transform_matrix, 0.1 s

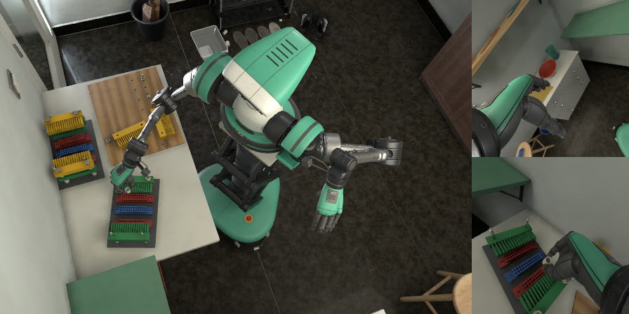R 517 -223 183, 6 20 -98, 95 -31 -1, 5, tips 15 32 124, 16 60 125, 7 45 62, -10 42 56, -22 42 51. L 198 401 482, 1 0 -100, -87 -50 -1, 96, tips 15 12 123, 21 -106 124, 4 -106 125, -13 -107 122, -28 -104 102. Base. Camera 727 388 1766, -35 -22 -91, -65 75 7
right matrix: 0.303 0.951 0.056 0.517 0.930 -0.308 0.202 -0.223 0.209 -0.009 -0.978 0.183; gripper: 0.005; thumb: 0.015 0.032 0.124; index: 0.016 0.060 0.125; middle: 0.007 0.045 0.062; ring: -0.010 0.042 0.056; little: -0.022 0.042 0.051
left matrix: 0.496 -0.869 0.009 0.198 -0.869 -0.496 -0.001 0.401 0.005 -0.007 -1.000 0.482; gripper: 0.096; thumb: 0.015 0.012 0.123; index: 0.021 -0.106 0.124; middle: 0.004 -0.106 0.125; ring: -0.013 -0.107 0.122; little: -0.028 -0.104 0.102
base: 0.000 0.000 0.000

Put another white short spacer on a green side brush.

right matrix: 0.317 0.946 0.067 0.542 0.925 -0.324 0.197 -0.172 0.209 0.000 -0.978 0.189; gripper: 0.000; thumb: 0.018 0.044 0.121; index: 0.017 0.050 0.122; ring: -0.010 0.043 0.056; little: -0.021 0.041 0.051
left matrix: 0.495 -0.869 0.009 0.198 -0.869 -0.495 -0.002 0.401 0.006 -0.006 -1.000 0.482
